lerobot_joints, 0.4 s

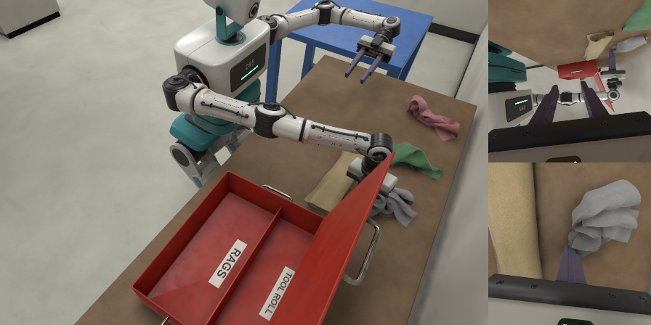R joints 94 -5 -108 16 108 -84 -62, 672 -111 14, 10 1 -99, 98 -15 10, 0. L joints 80 74 -71 85 155 -87 -79, 435 258 193, -6 -94 -34, 100 -6 0, 50. Torso joints 286. Base. Camera 705 -803 904, -38 53 -76, 81 59 1
{"right_j1.pos": 94.4, "right_j2.pos": -4.6, "right_j3.pos": -108.2, "right_j4.pos": 15.8, "right_j5.pos": 107.8, "right_j6.pos": -83.6, "right_j7.pos": -62.0, "right_grip.pos": 0, "left_j1.pos": 79.8, "left_j2.pos": 73.6, "left_j3.pos": -71.3, "left_j4.pos": 84.8, "left_j5.pos": 155.4, "left_j6.pos": -86.5, "left_j7.pos": -79.4, "left_grip.pos": 39, "t1.pos": 286.2, "forward.pos": 0.0, "left.pos": 0.0, "turn_left.pos": 0.0}

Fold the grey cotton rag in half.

{"right_j1.pos": 95.9, "right_j2.pos": -0.2, "right_j3.pos": -108.4, "right_j4.pos": 25.5, "right_j5.pos": 107.4, "right_j6.pos": -82.0, "right_j7.pos": -57.1, "right_grip.pos": 0, "left_j1.pos": 79.9, "left_j2.pos": 73.6, "left_j3.pos": -71.3, "left_j4.pos": 84.7, "left_j5.pos": 155.4, "left_j6.pos": -86.5, "left_j7.pos": -79.3, "left_grip.pos": 39, "t1.pos": 286.0, "forward.pos": -0.1, "left.pos": 0.0, "turn_left.pos": 0.0}
